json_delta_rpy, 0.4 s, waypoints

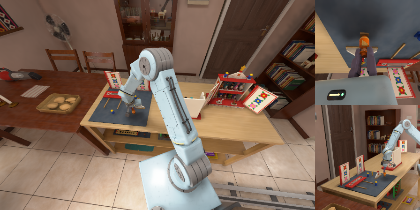R 548 180 93, 17 -2 -99, 13 99 0, 13. Base. Head -19 49. Camera 14 159 710, 62 -21 -76, -32 -95 0

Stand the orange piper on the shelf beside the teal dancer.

{"arm": {"position": {"x": -8.0, "y": -60.1, "z": 104.3}, "rotation": {"roll": 1.1, "pitch": 3.8, "yaw": -24.6}, "grip": 0.00}, "base": {"forward": 0.0, "left": -0.1, "turn_left": 0.0}}
